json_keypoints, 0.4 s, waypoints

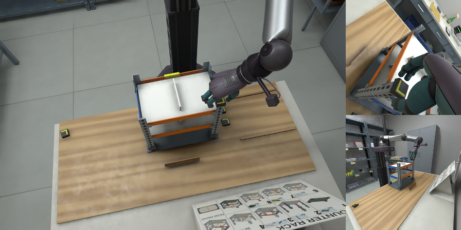R 640 -23 294, -18 1 -98, 2 -100 -1, 43, tips 15 18 125, 24 75 126, 6 75 125, -10 41 63, -22 40 57. Base. Camera 1032 -212 992, -47 4 -88, 19 98 -5
{"arm": {"points": [661.2, -23.2, 412.1, 639.1, 8.8, 294.3, 640.2, -53.9, 293.7], "thumb": [14.8, 17.6, 124.6], "index": [23.6, 75.4, 125.8], "middle": [6.3, 75.3, 125.1], "ring": [-9.9, 40.6, 63.4], "little": [-21.7, 40.1, 56.8]}, "base": [0.0, 0.0, 0.000]}

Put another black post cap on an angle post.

{"arm": {"points": [653.2, -9.6, 448.1, 631.1, 22.5, 330.3, 632.2, -40.4, 329.8], "thumb": [14.8, 17.7, 124.6], "middle": [6.3, 75.7, 125.1], "ring": [-9.8, 40.6, 65.5], "little": [-21.4, 39.7, 58.4]}, "base": [0.6, -0.4, 0.000]}
